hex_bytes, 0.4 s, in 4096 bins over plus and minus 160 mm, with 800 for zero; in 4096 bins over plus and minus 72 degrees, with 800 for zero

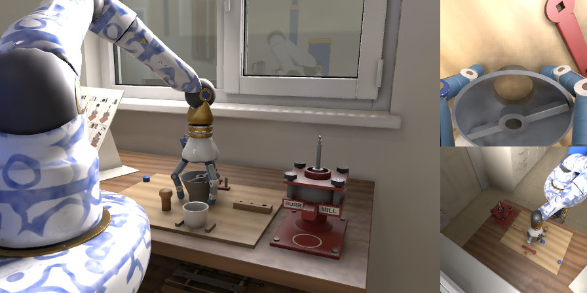R -47 327 871, 0 100 0, 100 0 4, 81, tips 0 -50 147, 41 24 147, -41 24 147. Camera 352, 0 23 97, 100 0 0

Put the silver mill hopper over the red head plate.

8008008008008008009488008A07FA7C67D87F886D7B87FB
